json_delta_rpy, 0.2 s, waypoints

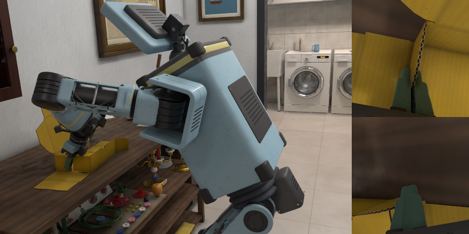R 679 -174 842, 23 51 -83, 18 -86 -47, 0. L 565 117 830, 47 5 -88, 10 -100 0, 2. Base. Camera -367 1176 1344, 39 -89 -25, -92 -39 -5

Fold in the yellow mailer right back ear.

{"right": {"position": {"x": -29.4, "y": 20.5, "z": -8.8}, "rotation": {"roll": -2.2, "pitch": -1.9, "yaw": 0.0}}, "left": {"position": {"x": 0.3, "y": -0.5, "z": -16.7}, "rotation": {"roll": -0.1, "pitch": 0.4, "yaw": -0.8}, "grip": 0.00}, "base": {"forward": -0.1, "left": 0.2, "turn_left": 0.1}}
